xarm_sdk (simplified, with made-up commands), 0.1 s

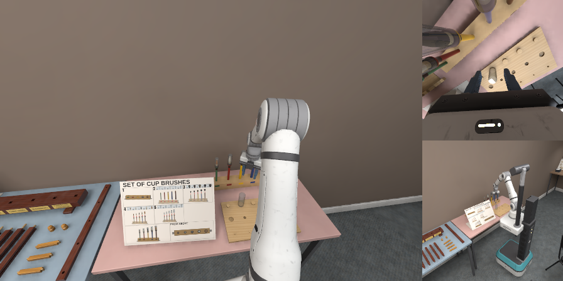R 559 -197 190, -1 1 -100, -62 -78 0, 50. Base. Camera 10 131 819, 81 -18 -56, -22 -98 0
arm.set_servo_cartesian([558.6, -196.9, 190.2, -179.9, 0.6, -38.3])
arm.set_gripper_position(389)
base.move(0.0, 0.0, 0.0)

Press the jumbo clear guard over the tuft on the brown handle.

arm.set_servo_cartesian([523.3, -167.6, 155.0, -179.9, 0.9, -38.3])
base.move(-0.3, 0.0, 0.0)
